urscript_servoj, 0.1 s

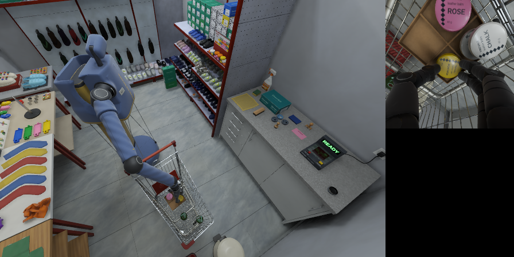R joints 65 57 -128 69 -25 -6 30, 630 -736 498, 14 -15 -98, 19 97 -12, 41, tips 0 -33 177, 15 30 178, -15 31 178. Torso joints 773. Base. Camera 728 -1131 2178, 3 60 -80, 100 -2 2
servoj([1.1350, 1.0019, -2.2332, 1.2002, -0.4385, -0.1035, 0.5254])
rq_move(187)
set_thumb([0.000, -0.033, 0.177])
set_index([0.015, 0.030, 0.178])
set_middle([-0.015, 0.031, 0.178])
set_torso([0.773])
set_base([0.000, 0.000, 0.0000])

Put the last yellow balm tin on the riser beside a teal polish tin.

servoj([1.1307, 1.0611, -2.1413, 1.2683, -0.5032, -0.1521, 0.4790])
rq_move(212)
set_thumb([0.000, -0.018, 0.173])
set_index([0.015, 0.021, 0.176])
set_middle([-0.015, 0.021, 0.176])
set_base([0.000, 0.000, 0.0002])
